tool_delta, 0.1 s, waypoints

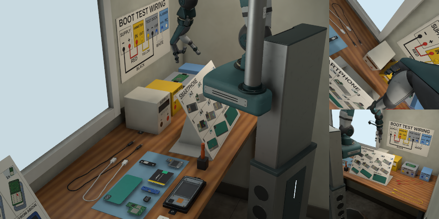R 73 586 1670, 44 89 -8, -82 44 36, 62, tips 15 -6 125, 16 99 126, 6 44 85. Base. Camera 1755, -2 45 89, 100 4 0

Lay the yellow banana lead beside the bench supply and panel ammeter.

R500500500500500500509t500493498i499507497m500498492 B500500500
